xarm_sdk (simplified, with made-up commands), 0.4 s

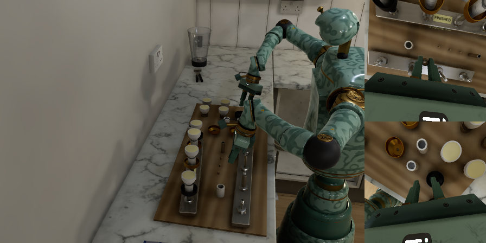R 404 -192 1002, 21 21 -95, 72 -70 0, 30. L 424 306 1046, 29 -1 -96, 1 -100 1, 15. Base. Camera 373 1375 1821, 18 -84 -51, -98 -20 -1
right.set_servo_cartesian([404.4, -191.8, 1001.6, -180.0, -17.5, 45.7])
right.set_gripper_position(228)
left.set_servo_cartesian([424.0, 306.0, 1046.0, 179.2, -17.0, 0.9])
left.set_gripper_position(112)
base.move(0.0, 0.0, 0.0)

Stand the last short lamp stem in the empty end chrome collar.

right.set_servo_cartesian([404.5, -192.1, 1001.4, -180.0, -17.4, 45.7])
left.set_servo_cartesian([391.3, 399.2, 1048.5, 179.3, -16.6, 7.9])
left.set_gripper_position(0)
